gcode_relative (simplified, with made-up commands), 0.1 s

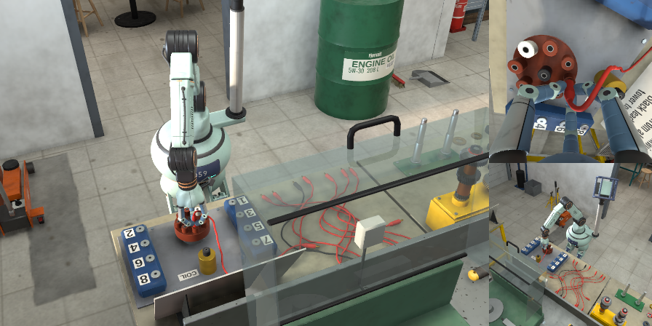R 423 -145 126, 5 3 -100, 98 -18 5, 8, tips 0 -15 145, 8 8 144, -7 6 142. Base. Camera 1617 -423 1280, -74 29 -60, 38 92 -3

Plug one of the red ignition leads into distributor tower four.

G91 G1 X0.0 Y0.0 Z-1.0 A0.0 B0.0 C0.0 S18.8
M100 (thumb) 0.0 1.9 -1.8
M100 (index) -1.7 -1.0 -2.6
M100 (middle) 2.1 -1.1 -3.0
